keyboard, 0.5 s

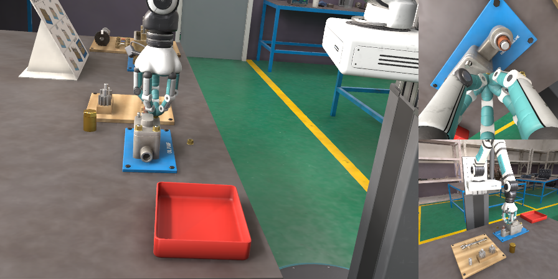R -93 347 1105, 0 100 0, 100 0 -9, 1, tips 0 -8 144, 8 -1 145, 3 7 145, -7 6 144, -10 -4 145. Camera 441, 3 35 94, 100 -9 0

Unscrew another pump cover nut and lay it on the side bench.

> a1 r14 s1 e17 thumb 0 -23 15 index 30 -9 22 middle 19 27 23 ring -18 25 22 little -30 -10 22
